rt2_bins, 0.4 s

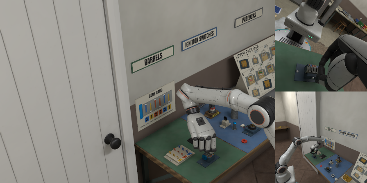R 521 139 55, -10 2 -99, -98 15 10, 0, tips 24 57 154, 26 75 157, 9 62 93, -14 59 83, -31 58 75. Base. Camera -526 939 1144, 79 -36 -49, -45 -89 -8

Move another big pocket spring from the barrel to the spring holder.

0 127 127 127 129 126 144 255 128 124 128 127 134 128 127 128 135 128 128 132 128 126 133 128 128 128
